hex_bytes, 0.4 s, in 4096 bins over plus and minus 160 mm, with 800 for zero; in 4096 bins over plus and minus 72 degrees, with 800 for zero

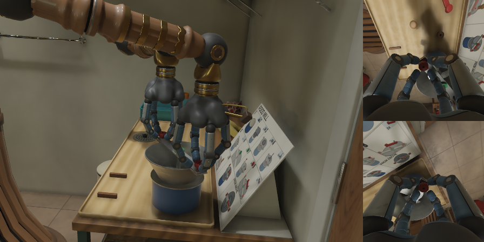R 69 345 735, 0 100 0, -98 -1 -22, 36, tips 0 -28 179, 28 0 179, 0 28 178, -28 1 179. L -39 345 936, 0 100 0, 81 0 58, 36, tips 0 28 179, 28 1 178, 0 -28 179, -28 0 179. Base. Camera 1337, 2 31 95, 100 -6 0

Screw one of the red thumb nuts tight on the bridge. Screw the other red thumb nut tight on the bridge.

800800800800800800F2680084B8007AE8008028007A58068537FD801800800800800800800E198007CE7FE7D07F7805800854802861800803800800800
